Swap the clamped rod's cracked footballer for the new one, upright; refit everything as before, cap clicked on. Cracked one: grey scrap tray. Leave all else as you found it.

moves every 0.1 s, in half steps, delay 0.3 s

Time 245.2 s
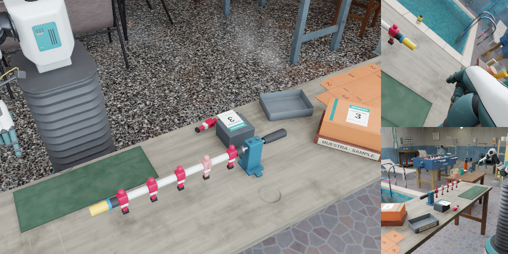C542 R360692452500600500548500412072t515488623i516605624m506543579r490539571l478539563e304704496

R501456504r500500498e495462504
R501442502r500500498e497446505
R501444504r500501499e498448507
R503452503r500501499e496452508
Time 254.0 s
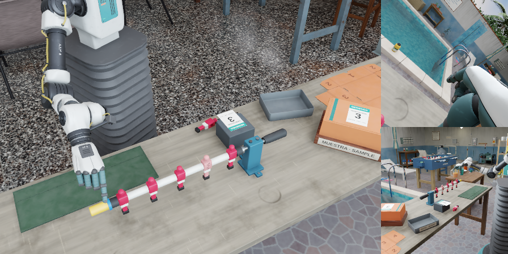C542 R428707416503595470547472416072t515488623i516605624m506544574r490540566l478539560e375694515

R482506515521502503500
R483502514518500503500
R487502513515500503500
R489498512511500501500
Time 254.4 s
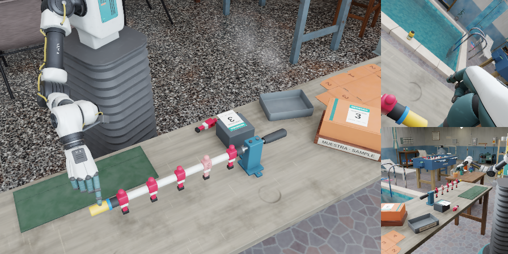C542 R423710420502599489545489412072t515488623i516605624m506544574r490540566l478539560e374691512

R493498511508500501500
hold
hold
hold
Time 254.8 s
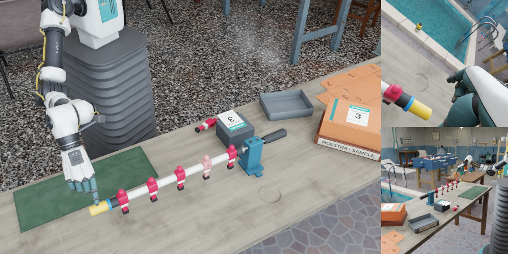C542 R421711422500600499546499411072t515488623i516605624m506544574r490540566l478539560e373689511

hold
hold
R500492506
hold
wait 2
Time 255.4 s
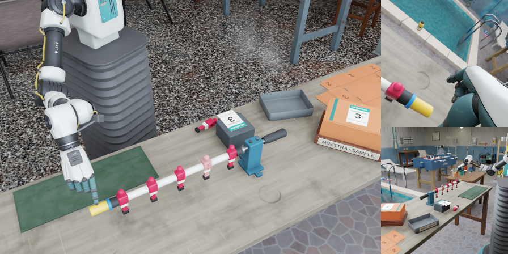C542 R421711422500600500546500411072t515488623i516605624m506544574r490540566l478539560e373689511

R503512503t500503501i500497501
R504526502t500512501i499489501
R505538503
R507538502t500513500i500487500
R507540502t500511500i500487500
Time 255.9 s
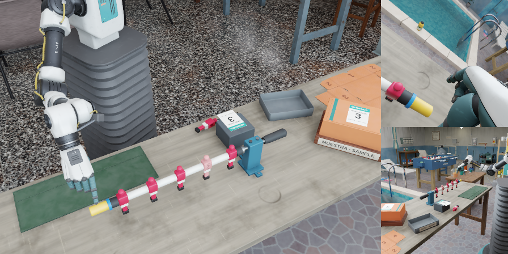C542 R421712423500600500546500411070t515489623i516604624m506544574r490540566l478539560e374690511

R507538502t500513500i500487500
R506536500t500514500i500487500
R507538502t500508500i500493500m500500499l501500499
R507536502t500502500m501500500l501500500
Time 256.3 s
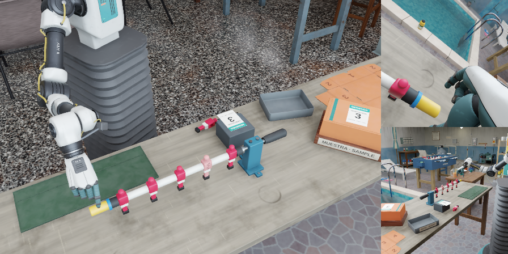C542 R422721422500600500546500411044t515505624i515586625m506544574r490540566l478539560e375693513

R505534503500500500500t500502500i500495500
R504526502m500500501
R501520502t500504500i500495500
R501512502t500504500i500496500
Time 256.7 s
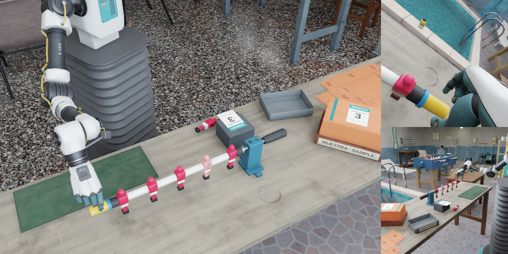C542 R423729422500600500546500411030t515515624i515577625m506544574r490540566l479539559e377694515

R500508503t500504500i500496500
R498504504t500504500i500496500
R498500504t500504500i500496500
Rt500505500i500496500
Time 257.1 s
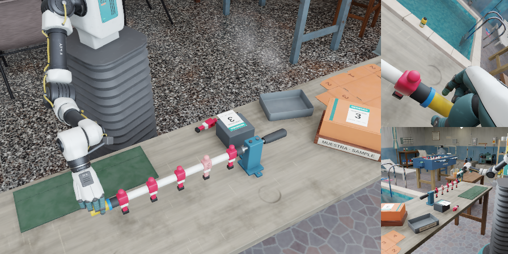C542 R424733422500600500546500411024t515519624i515571625m506543574r490540566l479539560e378695515

Rt500505500i500501500
Rt500505500i500501500
Rt500505500
R500496503t500505500
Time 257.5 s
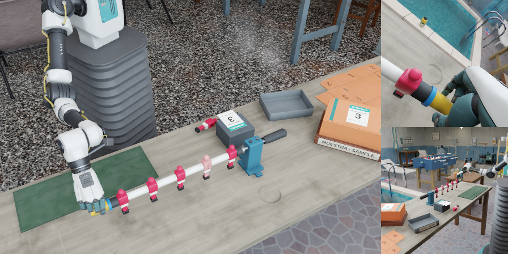C542 R424734422500600500546500411017t515524624i515569626m506543574r490540566l479539560e378695515

Rt500509498i501490498m500500499l500500499
Rt502519494i503479494m500500497r500500497l500500498
R497496500t503530488i505469488l500500497
R486496496m500500497r500500497
R477494491t503530487i505470488m500500497r500500497l501501497
R468494487t502530488m500500497r500500497
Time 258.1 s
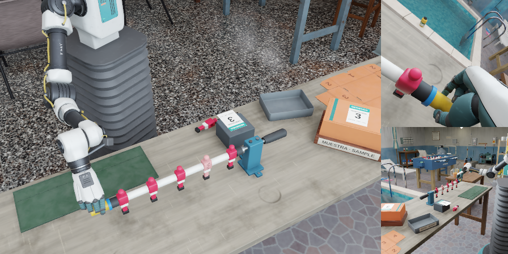C542 R424734422500600500546500411012t516529624i516568625m506544573r490540564l479539558e378695515

R473494489m500500497l501501498
R477496491i505471489m500500497r500501497l500500498
R482496494
R492494499m500500497r500501497l500500498
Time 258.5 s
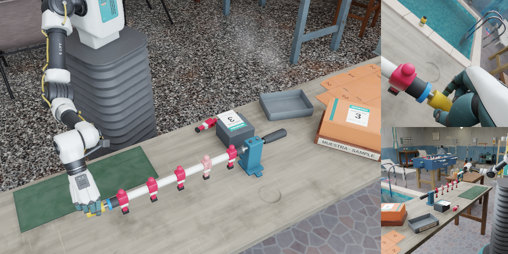C542 R420734420500600500546500411011t516529624i515567625m506544569r490540561l479540555e375694514

R498496504
Rm500500497r500501498l500501498
hold
R498496504t499528489i494474489m500501498r500501499l500501499
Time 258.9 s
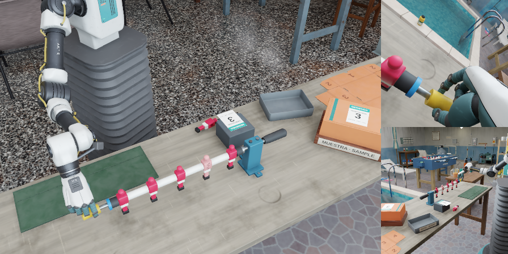C542 R416734418500600500545500411011t519529624i526566625m506544566r490541558l479540553e374693513

R482496497t499524491i493477491r499501499
R460496487t499521493i494480493
R438496479t502518494i499483494
R431500483t503517495i502485496
R429508505t502516495i502486496
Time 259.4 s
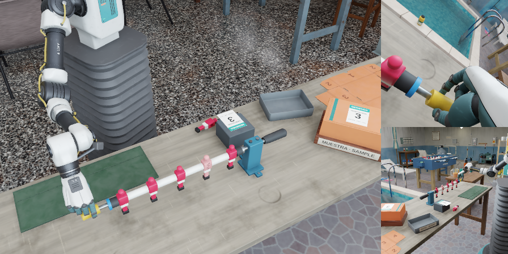C542 R415734417500600500545500411012t516529624i517567625m506545563r490542556l478541551e372692513

R428516532t500515496i502487497
R421524556
R416526565t499514496i502488497
R419528568
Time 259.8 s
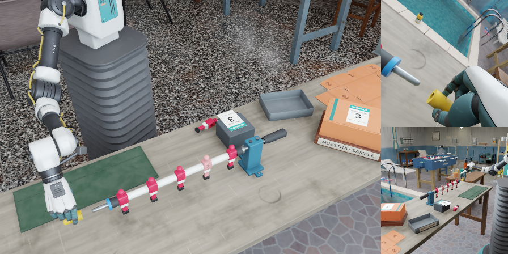C542 R401736415500600500546500411013t518528624i515567625m506545563r489543556l478541551e360691513

R423528567
R432534562
R438542554
R457548539
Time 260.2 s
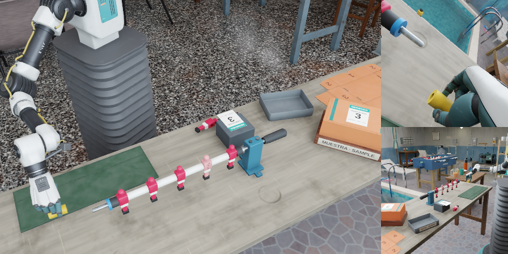C542 R385742427500600500546500411013t517528624i515567625m506545563r489543556l478541551e333683520

R474552522
R491544511
R497534505
R501518504
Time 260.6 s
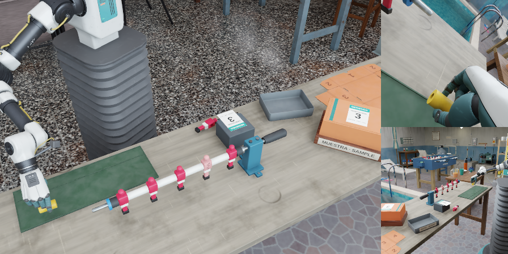C542 R374751436500600500546500411013t517528624i515567625m506545563r489543556l478541551e324678524

R503506503t499513496
hold
hold
hold
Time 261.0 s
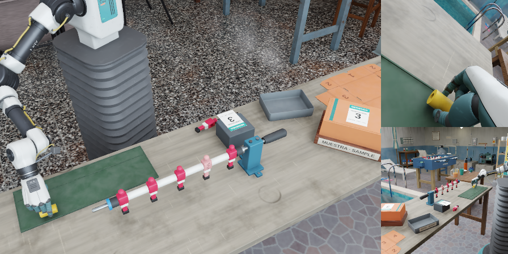C542 R373758437500600500546500411013t517528624i515567625m506545563r489543556l478541551e326684526

Rt500509498i501492498
R501498502t500502500i500498500
R501500502t500498500i500502500
Rt500497500i500504500
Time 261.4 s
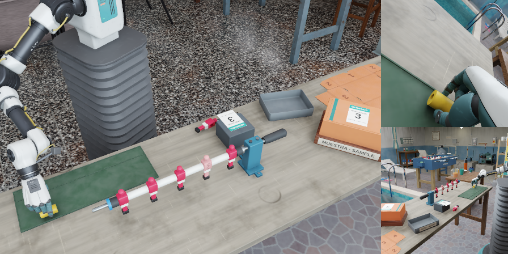C542 R373758436500600500546500411013t515528624i515567625m506545563r489543556l478541551e326684526

Rt500493500i500506500m500500501r500500501l500500501
R503490503t500497500i500502500m500499504r500499502
R503472503t500489500i500509500m500499507r500499504l500499503
R507450502t500492500i500507500m500499507r501497504
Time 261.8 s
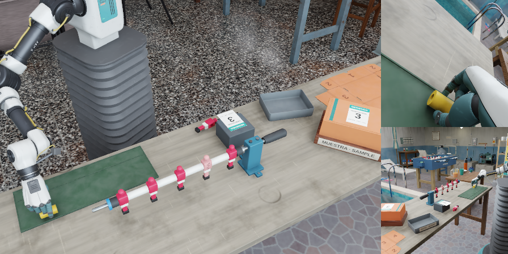C542 R373758436500600500546500411017t515525624i515570625m506545563r489543556l478541551e327684526

R524438498m500500506r500499506l501498505
R545434494m500500504l501500503
R572436489m500500503l500500503
R592438483r500500502l500500502
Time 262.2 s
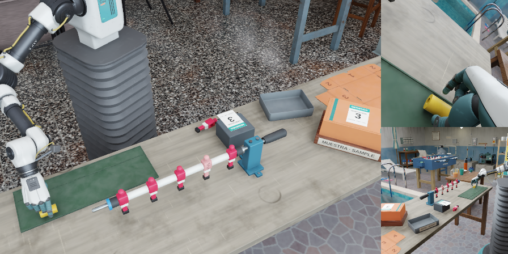C542 R374752436500600500546500411031t515515625i515579625m506543570r490540560l478540554e323677524

R607440481r500500502
R607442481m500500501
R607442481l501500501
R607442481
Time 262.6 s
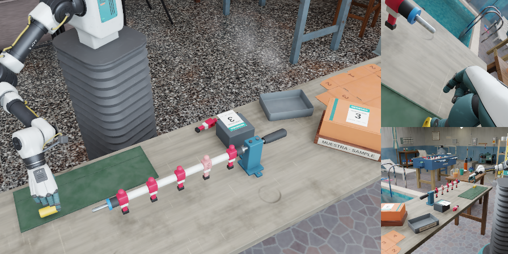C542 R389740434500600500546500411033t515514625i515580625m506543574r490540564l478540558e334685521

R605440482
R605442482
R595460483l500499501
R585486483t500501500i500499500
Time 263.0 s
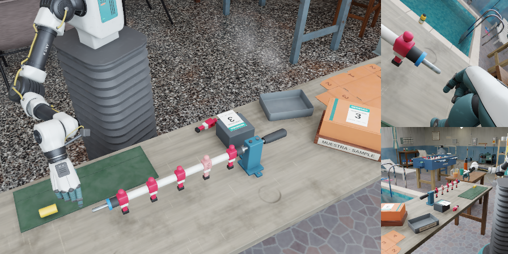C542 R410729430500600501546500411033t515514625i515580625m506543574r490540566l479540559e359695517

R553524489t501505500i501495500m500500499l500499500
R526550494t500505500i500495500m499500500
R504554499t500505500i500495500m499500500
R500538500t500504500i500495500m500500501l500501500
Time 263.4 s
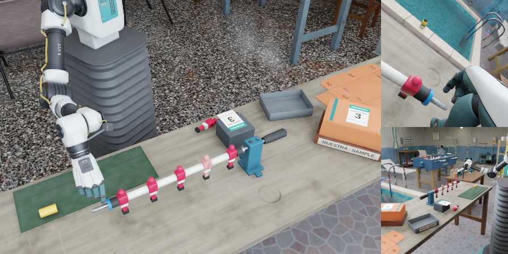C542 R428724426500600501546501411032t515514625i515579625m506543574r490540566l479539560e380695516

R500518503t500504500i500495500
Rt500504500i500495500
R500498503t500505500i500499500
Rt500505500
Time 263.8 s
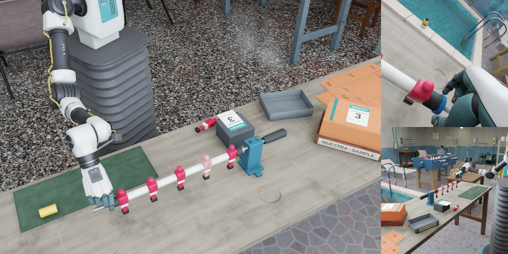C542 R430734425500600501546501411023t515520625i515573625m506543574r490540566l478539559e382697517

Rt500505499i500494499m500500499
Rt500509498i501488498m500500497r500500497l501500498
Rt501513496i502483496
R490496498m500500497r500500497l501501497
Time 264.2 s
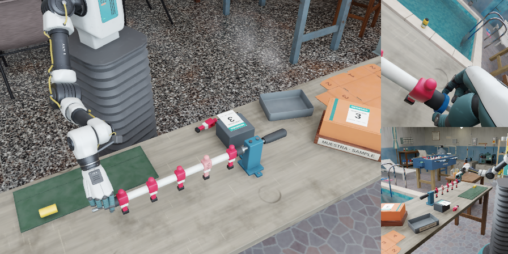C542 R430734425500600500546500411019t515523625i515572626m506543575r490540566l478539559e382697517

R471494490t501515496i502484496m500500497r500500497
R447494477m500500497l501500498
R428496467t501515497m500500497r500500497l500500498
R416496466
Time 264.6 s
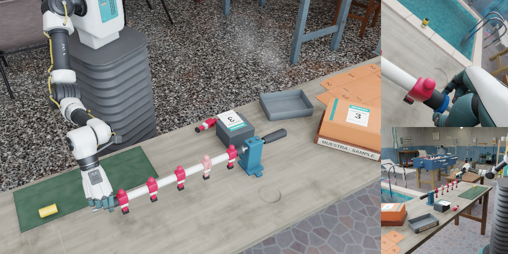C542 R428734424500600500546500411018t515524624i515570625m506543571r490540562l479540556e381696517

R420498473m500500497r500501497l500500498
R426502496
R434510524m500500497r500501497l500501498
R434518552
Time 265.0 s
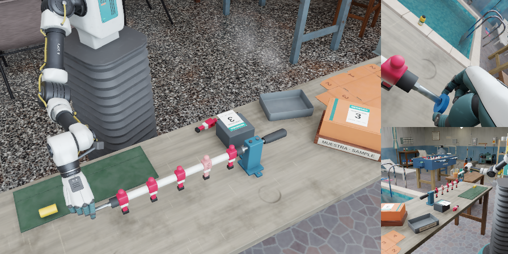C542 R413735417500600500546500411018t515524624i515570625m506543567r490541559l479540554e372692513

R431524571m500501498r500501498l500501498
R429526578
R429528578
R437530571
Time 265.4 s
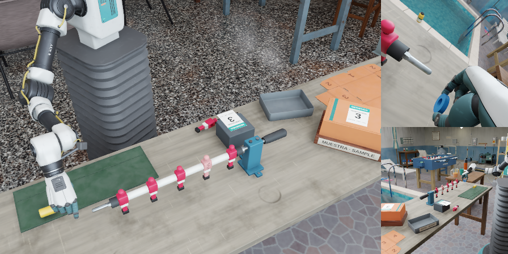C542 R399738425500600500546500411018t515524624i515570625m506544564r490542557l478541552e351693518

R446538563
R460546549
R475550529
R489546515
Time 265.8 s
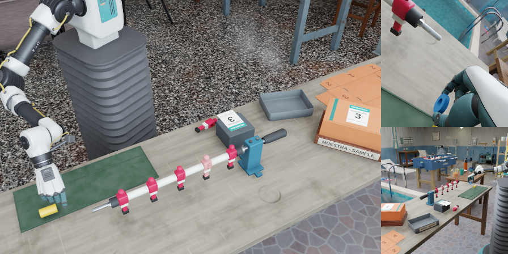C542 R386745438500600500546500411019t515524624i515570625m506544564r490542556l478541551e327682524

R497536505
R500524503
R501510502
hold
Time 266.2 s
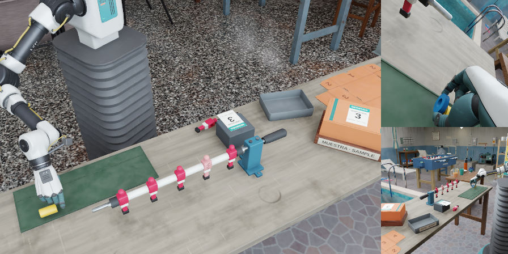C542 R383755442500600500546500411019t515524624i515570625m506544564r490542556l478541551e326685528

hold
R501498502t501513497i502487497m500501499r500501500
R501500502t500505499i500495499m500500499
Rt500499500i500501500m500499500r500499500
R501498502t500497500i500503500m500499501r500499500
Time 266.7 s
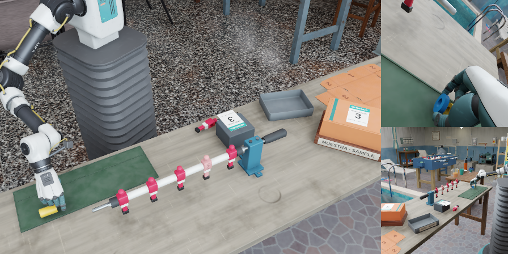C542 R383756442500600500546500411019t515524624i515570625m506544564r490542556l478541551e327687528

Rt500495500i500504500
R501492502t500491500i500509500m500500504r500500503l500500502
R501474502i500507500m500500506r500499503l500499503
R506452500t500496500m500499507r500499507l501498506
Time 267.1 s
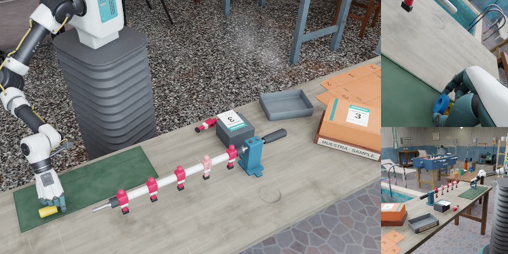C542 R383757442500600500546500411022t515521624i515573625m506544564r490542556l478541551e328688529

R520440496t500499500i500501500m500500506
R539436491t500503500m500500505r500500506l501499505
R565438484t500508500i500495500m500500502
R583438477t500503500i500497500m500500502
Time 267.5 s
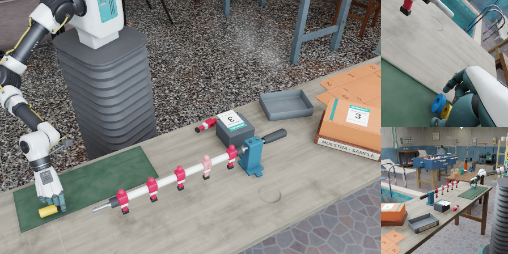C542 R383751442500600500546500411033t515514624i515580625m506543570r490540561l478540556e325682526

R597442476t501507499i501492499m500500499
R597442473t500498500i501500500m500500501
R602442472i500501500
R597440473m500500501
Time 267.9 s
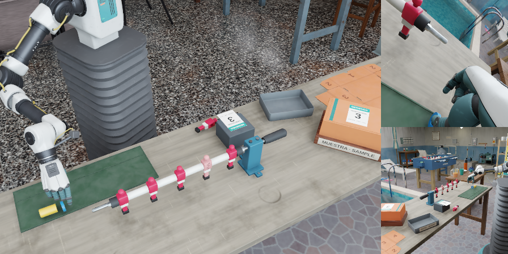C542 R396740438500600500546500411026t515519624i515577625m506543574r490541566l479539559e337690523

R599440475
R596444474
R587466476
R571494479t500501500
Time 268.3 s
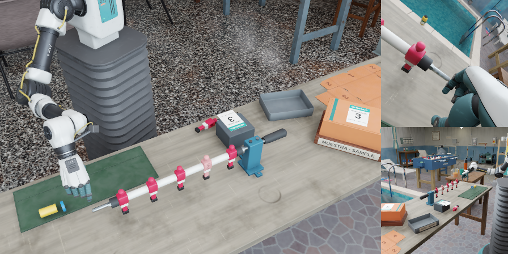C542 R416729433500600501546501411028t515517624i515576625m506543574r490541566l479539559e363697519

R545530486t500507499i500495499m500500499
R520550493t500506500i500496500m500501500
R502550499i500496500m499500500
R498534501t500503501i500497501m500500501
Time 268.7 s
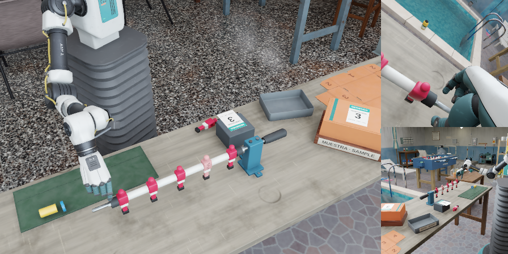C542 R432725428500600501546501411028t515517624i515576625m506543574r490541566l479539559e384696517

R498516501t500503500i500496500
Rt500504500i500496500
R501498504t500505500i500495500
Rt500501500i500499500
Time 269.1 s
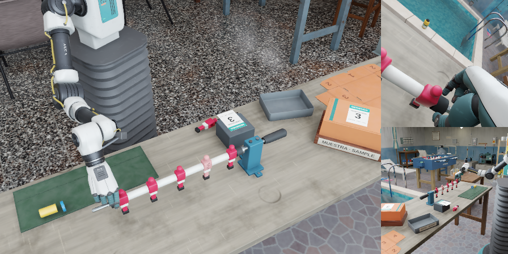C542 R433734427500600500546500411019t515524625i515572625m506543574r490541566l479539559e385698518

Rt501509498i501491498m500500498r500500499l500500499
Rt502517495i502483495m500500497r500500497l500500497
Rt502522493i503477493l501500497
R490496498i503478493m500500497r500500497
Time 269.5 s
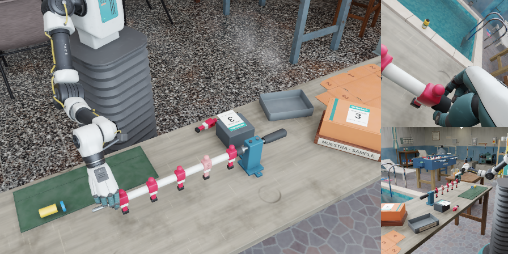C542 R433734427500600500546500411016t515526625i515570626m506543574r490541566l479539559e385698518

R470496489t502522493i503477493m500500497r500500497l501501498
R443496475m500500497l500500498
R417496460m500500497r499500497l500500498
R402496454m500500497r499500497l500500498
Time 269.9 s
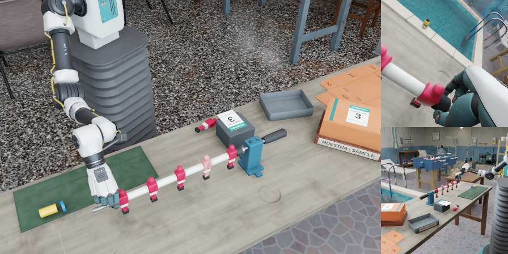C542 R432734426500600500546500411014t516527624i515568625m507544570r491541562l479539556e383697518

R399496454
R411500475t500523492i504479493m500500497r500501497l500501498
R430504507
R442514543
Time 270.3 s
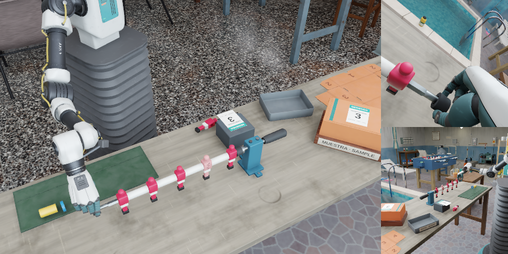C542 R415735418500600501546500411014t516527624i515567625m507544567r490540559l479540553e373693513

R447524573m500501498r500501499l500501499
R445530590
R444534599
R451538594
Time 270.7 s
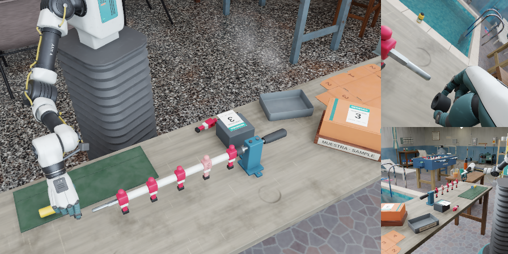C542 R402738423500600500546500411014t515527624i516568625m507544564r490541557l478541552e355694517

R459544582
R471548558
R483552535
R494550518
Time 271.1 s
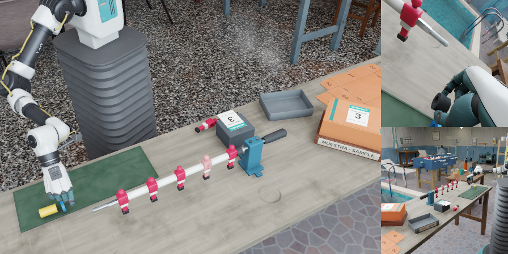C542 R392746441500600500546500411014t514527624i516568625m507545563r490542556l478541551e331688526

R500538506
R500522500
hold
hold
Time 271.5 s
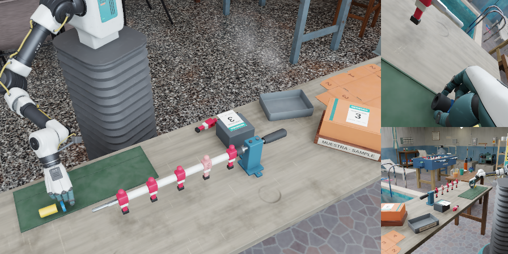C542 R390756445500600500546500411014t514527624i516568625m507545563r490542556l478541551e330692530

Rt503523493r500501499
hold
hold
hold
R501498502
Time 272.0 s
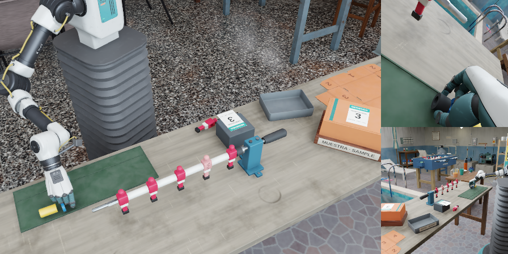C542 R390757445500600500546500411014t515527624i516568625m507545563r490542556l478541551e331693531

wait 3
R501498502t502512497i501489497
R501500502t500500499i500499500
Rt500498500i500502500
Rt499496500i500504500
Rt500491500i500509500m500499503r500499502l500499502
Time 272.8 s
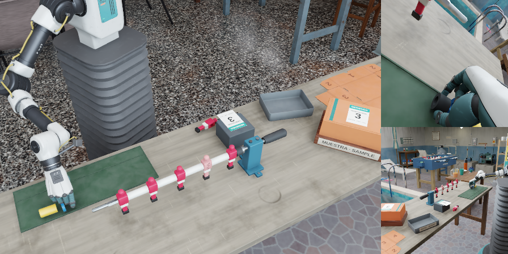C542 R390757445500600500546500411015t515527624i516568625m507545563r490543556l478541551e331693531

R501492502t500491500i499509500m500500506r500497503l501497503
R503474500t500494500i499504500m500498507r500498506l501498505
R507454499m500500506r500499504
R520438496m500500505r500500503
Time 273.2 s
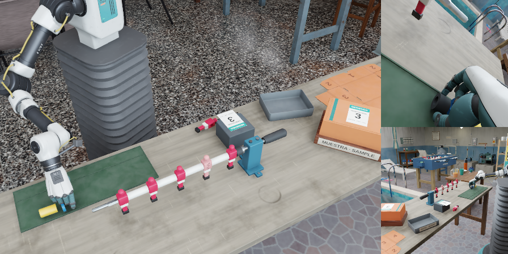C542 R390758445500600500546500411024t515520624i516575625m507544565r490542557l478541552e331693531

R536434490501500502500t501502500m500501504r500500505l500500504
R563432481t501507500i501496500m500500502r500500504l500500503
R582436476504500502500t500503500i500498500
R592438473t500505499i500495499
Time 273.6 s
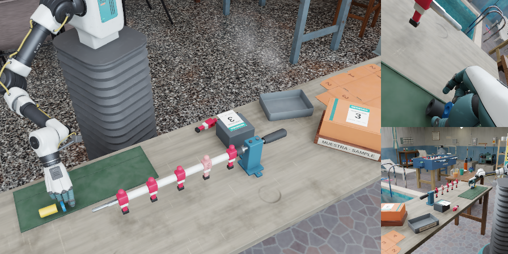C542 R392749444500600500546500411029t514516624i515577625m507544573r490540562l479539556e330689527

R595436470504500502500t500499500i499500500r500500501
R595434470
R596434472503500503500
R593434471
